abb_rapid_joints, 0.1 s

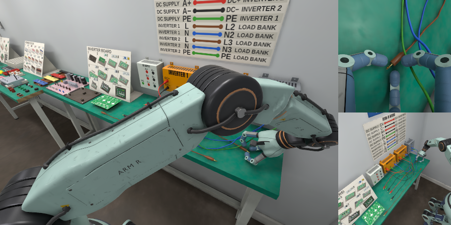R joints 40 54 62 41 79 -72, 507 -272 13, 16 59 -79, 94 15 30, 26, tips 0 -21 133, 18 10 132, -18 11 133. Torso joints 189. Camera -2 -275 519, 66 47 -58, 55 -84 -6
MoveAbsJ [40.0,54.3,61.6,41.2,78.9,-71.7], vmax, fine, tool0;
g_MoveTo 25.7;
Set_thumb [0.0,-21.3,132.7];
Set_index [18.1,10.1,132.5];
Set_middle [-17.7,10.6,133.1];
Set_torso [189.0];

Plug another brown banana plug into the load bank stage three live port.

MoveAbsJ [39.2,53.7,63.2,41.6,77.6,-71.9], vmax, fine, tool0;
g_MoveTo 23.0;
Set_thumb [0.0,-19.3,132.7];
Set_index [17.0,10.1,132.5];
Set_middle [-16.7,9.6,133.1];
